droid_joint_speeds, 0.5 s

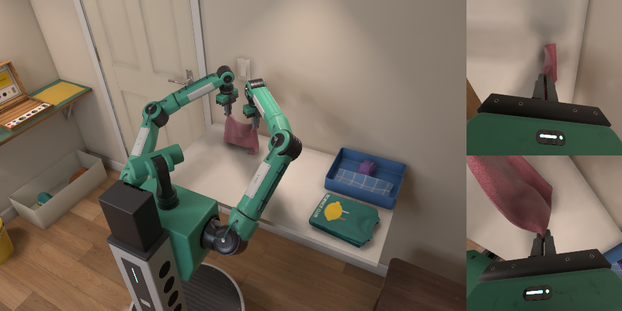R joints 132 14 -114 66 -49 94 -7, 647 -68 979, 3 4 -100, 80 -60 0, 4. L joints 119 15 -92 57 110 -109 -58, 678 98 989, 3 1 -100, 97 -24 2, 4. Torso joints 320. Base. Camera -625 -719 1952, 66 41 -63, 49 -87 -5

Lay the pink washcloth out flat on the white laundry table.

[0.03, 0.08, -0.02, -0.30, -0.07, 0.34, -0.40, 0.95, 0.12, -0.37, 0.03, -0.43, 0.07, -0.15, 0.43, 1.00, -0.002, 0.000, 0.000, 0.000]
